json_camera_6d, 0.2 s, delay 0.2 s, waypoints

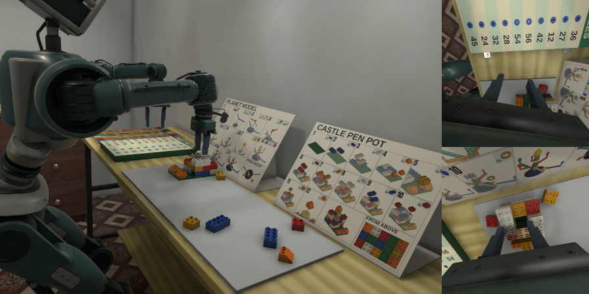R -75 9 1264, -8 96 26, 53 27 -80, 48. L -266 -93 1339, -8 96 25, 95 0 30, 48. Base. Camera 441, 8 -96 -26
{"right": {"position": [-0.075, 0.009, 1.264], "rotation": [0.843, -0.074, 0.533, 0.531, 0.266, -0.804], "gripper": 0.048}, "left": {"position": [-0.266, -0.093, 1.339], "rotation": [-0.291, -0.266, 0.919, 0.953, -0.002, 0.302], "gripper": 0.048}, "base": [0.000, 0.000, 0.000]}

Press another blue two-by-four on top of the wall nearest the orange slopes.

{"right": {"position": [-0.060, 0.029, 1.167], "rotation": [0.806, -0.089, 0.585, 0.586, 0.261, -0.767], "gripper": 0.048}, "left": {"position": [-0.266, -0.093, 1.339], "rotation": [-0.291, -0.267, 0.919, 0.953, -0.002, 0.302], "gripper": 0.048}, "base": [0.000, 0.000, 0.000]}
